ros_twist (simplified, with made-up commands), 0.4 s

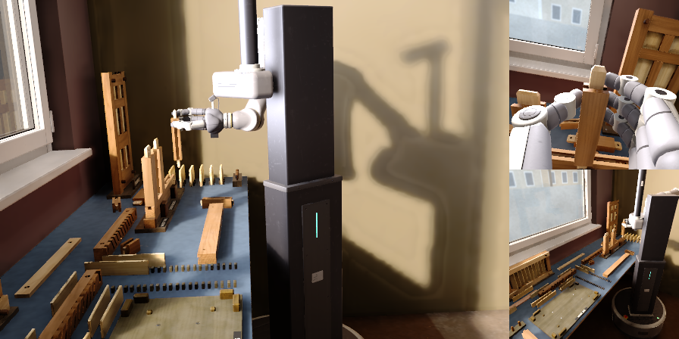R 441 169 313, 52 85 0, 85 -52 12, 27, tips 0 -26 176, 30 21 178, 0 24 179, -30 21 178. Base. Camera -1325 979 529, 82 -53 -21, -55 -83 -4

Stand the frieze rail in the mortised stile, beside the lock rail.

twist: {linear: {x: 0.022, y: 0.014, z: -0.009}, angular: {x: 0.00, y: 0.00, z: -0.02}}
gripper: {position: 0.013}
thumb: {thumb_x: 0.000, thumb_y: 0.000, thumb_z: 0.000}
index: {index_x: 0.000, index_y: 0.000, index_z: 0.000}
middle: {middle_x: 0.000, middle_y: 0.002, middle_z: 0.002}
ring: {ring_x: 0.000, ring_y: 0.000, ring_z: 0.000}
cmd_vel: {linear: {x: 0.002, y: 0.000}, angular: {z: 0.005}}
